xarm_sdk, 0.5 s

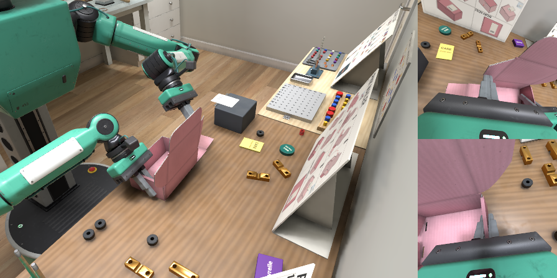R 636 -83 23, 66 3 -75, 4 -100 0, 6. L 645 118 120, 76 -20 -62, -7 -97 23, 0. Base. Camera 1023 -471 632, -38 68 -63, 86 51 2
right.set_servo_cartesian([635.8, -83.3, 22.7, -179.8, -41.0, 2.2])
right.set_gripper_position(48)
left.set_servo_cartesian([645.2, 118.5, 120.3, 160.0, -48.7, 11.3])
left.set_gripper_position(0)
base.move(0.0, 0.0, 0.0)

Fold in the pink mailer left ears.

right.set_servo_cartesian([636.7, -83.3, 21.0, -179.7, -41.6, 2.3])
right.set_gripper_position(40)
left.set_servo_cartesian([686.6, 116.8, 112.4, 160.0, -49.4, 11.3])
base.move(0.0, -0.1, 0.0)
